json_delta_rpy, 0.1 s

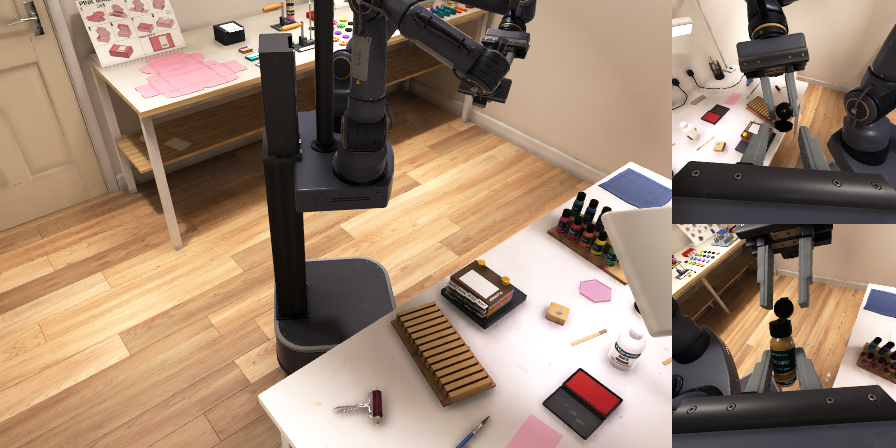R 349 -242 1226, 29 73 -62, 90 -43 -9, 27. L 387 -185 1260, -50 -71 -49, -79 60 -8, 36. Base. Camera -129 -1423 1826, 7 76 -64, 100 -9 0

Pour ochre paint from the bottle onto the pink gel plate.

{"right": {"grip": 0.19}, "left": {"position": {"x": 4.0, "y": 6.5, "z": 7.4}, "rotation": {"roll": 2.6, "pitch": -2.0, "yaw": 0.1}}}
